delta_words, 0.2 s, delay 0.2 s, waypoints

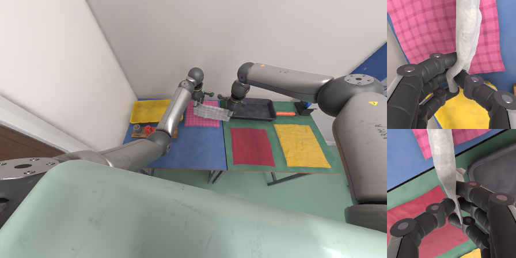R 224 617 495, 7 98 19, 37 -21 91, 0, tips 0 -5 143, 23 6 145, 0 13 147, -23 1 144. L 28 619 575, 7 98 19, -37 20 -91, 0, tips 0 12 143, 23 1 145, 0 -6 146, -23 5 145. Base. Camera 777, 0 85 52, 100 0 0

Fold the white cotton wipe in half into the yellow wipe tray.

R right 7 up 7 away 25 tipaway 2 cw 2 close 1t500504498i500499499m500493498r500501500 L right 10 up 5 away 31 tipaway 2 cw 2 tipright 1 close 1t500495498i500500499m500506498r500500500 B500500500
